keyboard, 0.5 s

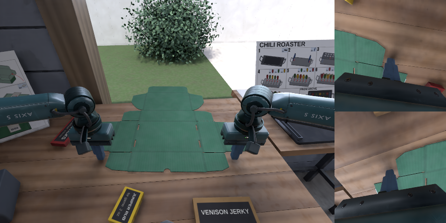R 217 426 322, 0 100 0, -100 0 1, 0. L -215 432 325, 0 100 -1, -100 0 0, 0. Base. Camera 450, 0 61 79, 100 0 0

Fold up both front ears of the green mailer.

R> a1 f11 L> d1 f11
